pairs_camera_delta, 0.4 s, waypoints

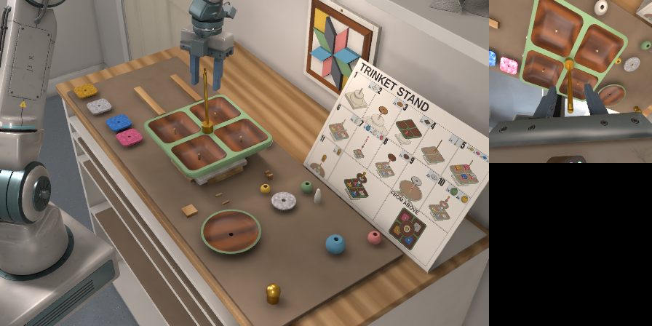R -89 -186 1372, -6 85 53, 89 28 -35, 46. Base. Camera 995, 0 -76 -65

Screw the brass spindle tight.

position x=-3 y=+23 z=+23 rotation rx=-18.4 ry=-29.3 rz=-21.3 | base forward=+0 left=+0 turn_left=+0.0
